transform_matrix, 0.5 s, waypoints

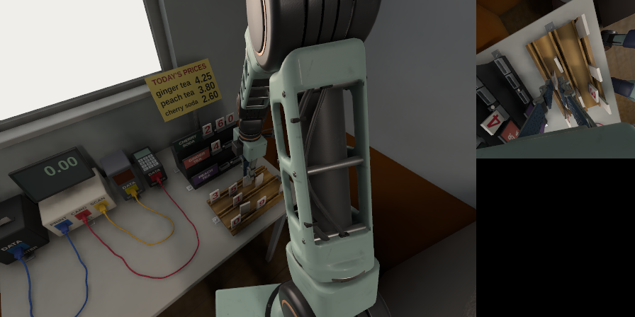R 457 52 70, 1 0 -100, -92 -40 0, 16. Base. Head -5 48. Camera -2 128 665, 67 -6 -74, -9 -100 0
matrix: 0.398 -0.917 0.006 0.457 -0.917 -0.398 -0.004 0.052 0.006 -0.004 -1.000 0.070; gripper: 0.016
base: 0.000 0.000 0.000
head: -0.090 0.839

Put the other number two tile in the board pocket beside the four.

matrix: 0.398 -0.917 0.009 0.458 -0.917 -0.398 -0.004 0.052 0.007 -0.006 -1.000 0.056; gripper: 0.001
